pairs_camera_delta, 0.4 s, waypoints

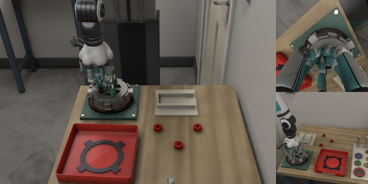R -126 -33 1105, 5 80 60, 100 0 -7, 12, tips 0 -14 146, 14 -5 146, 9 12 146, -8 11 146, -13 -4 146. Base. Camera 1562, -5 -80 -59

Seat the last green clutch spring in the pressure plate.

position x=+0 y=+1 z=+0 rotation rx=-0.1 ry=-0.2 rz=-0.1 grip=+3 thumb thumb_x=+0 thumb_y=-1 thumb_z=+0 index index_x=+1 index_y=+0 index_z=+0 middle middle_x=+2 middle_y=+1 middle_z=+0 ring ring_x=-1 ring_y=+2 ring_z=+0 little little_x=-1 little_y=+0 little_z=+0
